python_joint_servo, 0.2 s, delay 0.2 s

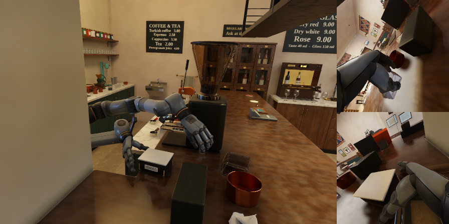R joints 83 -7 -65 59 7 -82 156, 664 266 30, 68 56 -48, 63 -78 -2, 96, tips 15 -27 115, 33 141 99, 6 135 116, -12 33 68. L joints 98 56 -86 42 82 -50 4, 817 445 113, 24 32 -92, -97 7 -23, 41, tips 17 -18 123, 26 -76 125, 6 -76 125, -15 -76 121. Torso joints 709. Camera 1359 -63 477, -81 52 -29, 53 85 4
right.servo_j([1.452, -0.118, -1.127, 1.036, 0.115, -1.435, 2.717])
right.gripper.move(0.096)
right.move_thumb(0.015, -0.027, 0.115)
right.move_index(0.033, 0.141, 0.099)
right.move_middle(0.006, 0.135, 0.116)
right.move_ring(-0.012, 0.033, 0.068)
left.servo_j([1.714, 0.985, -1.503, 0.741, 1.437, -0.877, 0.071])
left.gripper.move(0.041)
left.move_thumb(0.017, -0.018, 0.123)
left.move_index(0.026, -0.076, 0.125)
left.move_middle(0.006, -0.076, 0.125)
left.move_ring(-0.015, -0.076, 0.121)
torso.move(0.709)

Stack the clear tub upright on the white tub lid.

right.servo_j([1.451, -0.117, -1.127, 1.038, 0.115, -1.436, 2.717])
right.move_thumb(0.015, -0.028, 0.115)
right.move_index(0.033, 0.142, 0.099)
right.move_middle(0.006, 0.134, 0.116)
left.servo_j([1.629, 0.915, -1.601, 0.606, 1.140, -0.631, 0.410])
left.move_thumb(0.016, -0.018, 0.124)
left.move_middle(0.006, -0.075, 0.125)
left.move_ring(-0.015, -0.076, 0.120)
